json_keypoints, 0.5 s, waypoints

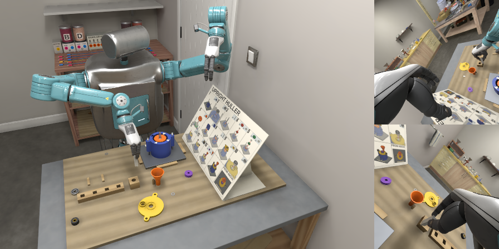R 546 -67 150, 0 0 -100, 100 4 0, 3, tips 15 33 124, 16 56 126, 6 44 63. L 520 262 449, 0 0 -100, -86 50 0, 68, tips 15 -5 124, 23 -88 126, 7 -88 125. Base. Camera 1429 -210 881, -77 32 -55, 38 93 1
{"right": {"points": [545.8, -66.4, 270.3, 534.9, -67.4, 150.2, 557.5, -66.5, 150.3], "thumb": [15.4, 32.7, 124.3], "index": [16.3, 56.5, 125.7], "middle": [6.3, 44.2, 62.9]}, "left": {"points": [520.5, 261.1, 569.2, 482.3, 283.8, 449.4, 558.3, 239.6, 449.0], "thumb": [15.0, -5.1, 124.4], "index": [23.5, -88.1, 125.7], "middle": [6.6, -87.9, 125.5]}, "base": [0.0, 0.0, 0.000]}

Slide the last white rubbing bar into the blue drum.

{"right": {"points": [510.3, -40.2, 289.3, 501.9, -47.1, 169.3, 518.1, -35.4, 169.2], "thumb": [16.8, 43.8, 120.4], "index": [17.9, 45.6, 121.8], "middle": [6.2, 44.2, 62.7]}, "left": {"points": [520.5, 261.2, 569.2, 482.2, 284.0, 449.4, 558.4, 239.7, 449.0], "thumb": [15.0, -5.3, 124.4], "index": [23.4, -87.9, 125.7], "middle": [6.6, -87.2, 125.5]}, "base": [0.0, -0.1, 0.000]}
